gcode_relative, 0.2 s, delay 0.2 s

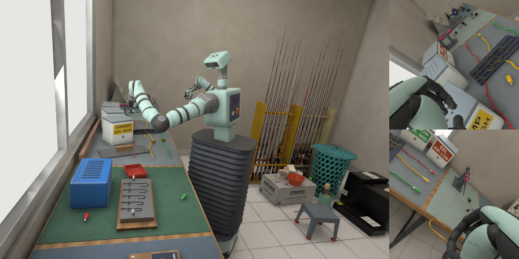R 493 -398 215, 0 -1 -100, 91 42 -1, 0, tips 15 33 90, 16 44 92, 5 38 54. L 486 361 203, -1 -1 -100, -84 54 0, 5, tips 14 -27 90, 15 -52 92, 6 -37 63. Base. Camera -449 1481 569, 39 -88 -29, -89 -44 12

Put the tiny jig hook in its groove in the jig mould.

T1 G91 G1 X0.0 Y0.0 Z0.0 A0.0 B0.0 C0.0 S0.5
T2 G91 G1 X-2.5 Y-34.7 Z-11.8 A-0.8 B0.6 C-11.4 S4.5
